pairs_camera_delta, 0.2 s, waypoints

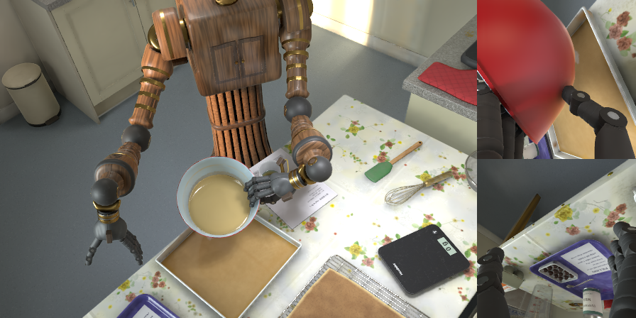R -370 295 1370, -2 88 48, 98 -7 17, 126, tips 0 -75 145, 23 74 147, 0 74 147, -23 74 147. L 50 125 1442, -78 41 47, 62 45 65, 11, tips 0 14 144, 23 -31 146, 0 -14 145, -23 -6 146. Camera 1301, -10 -66 -75

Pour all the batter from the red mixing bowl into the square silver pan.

R: position x=+0 y=-1 z=+0 rotation rx=-0.1 ry=+0.0 rz=+0.0 | L: position x=-3 y=-8 z=-2 rotation rx=+4.2 ry=-2.8 rz=+1.9 grip=-11 thumb thumb_x=+0 thumb_y=-25 thumb_z=-13 index index_x=+0 index_y=+4 index_z=+0 middle middle_x=+0 middle_y=+3 middle_z=-1 ring ring_x=+0 ring_y=+16 ring_z=-8
